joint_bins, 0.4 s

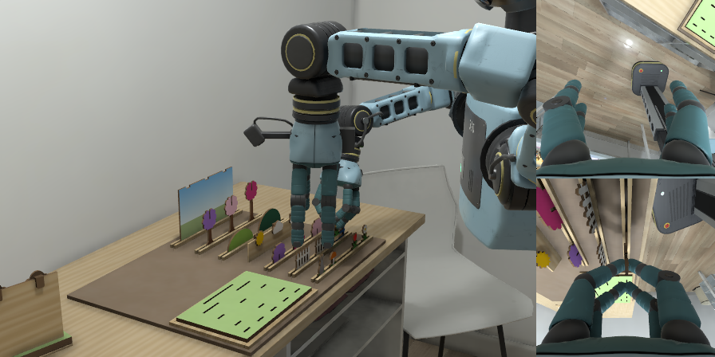R joints 104 97 -117 136 -91 62 62, 349 -266 117, 17 34 -93, -90 43 0, 0, tips 19 -5 130, 19 8 131, -19 4 130, -19 -5 130. L joints 0 124 20 118 -51 89 -56, 363 304 335, 0 0 -100, 0 -100 0, 112, tips 19 66 131, 19 -66 131, -19 -66 131, -19 66 131. Torso joints 743. Base. Camera 324 1222 676, 10 -95 -30, -99 -11 -1

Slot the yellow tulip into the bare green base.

118 50 138 109 119 108 190 0 128 128 128 128 128 128 128 128 128 128 128 128 129 128 128 129 128 128 128 255 128 128 128 128 128 128 128 128 128 128 128 128 128 128 128 128
